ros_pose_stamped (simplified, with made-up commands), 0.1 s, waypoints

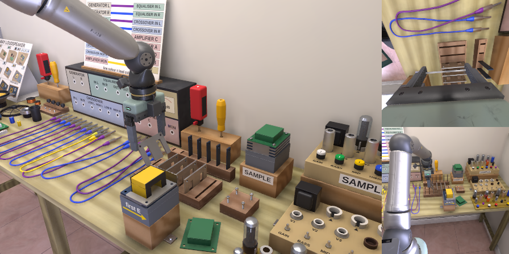R 582 -139 142, 0 -2 -100, 100 0 0, 95. Camera 22 -727 539, 72 56 -41, 61 -79 -3
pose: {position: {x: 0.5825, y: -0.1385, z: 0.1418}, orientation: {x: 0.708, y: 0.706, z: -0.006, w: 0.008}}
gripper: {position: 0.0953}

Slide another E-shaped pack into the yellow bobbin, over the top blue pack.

pose: {position: {x: 0.5692, y: -0.1446, z: 0.1455}, orientation: {x: 0.705, y: 0.704, z: -0.063, w: 0.063}}
gripper: {position: 0.0851}
